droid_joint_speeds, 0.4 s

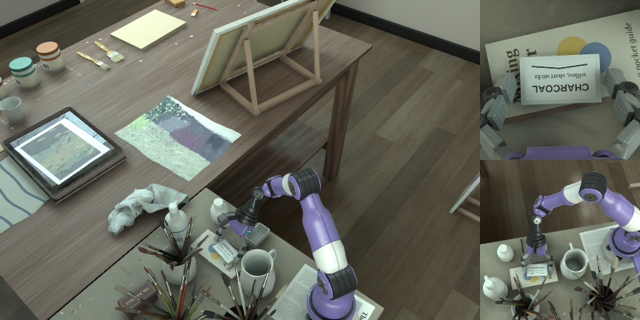R joints 25 43 103 -49 35 104, 335 28 23, 11 64 -76, 98 -17 0, 82. Camera -193 513 1142, 47 -51 -72, -75 -66 -3

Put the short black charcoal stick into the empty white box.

[0.07, -0.10, -0.33, -0.19, 0.41, 0.23, 0.49]
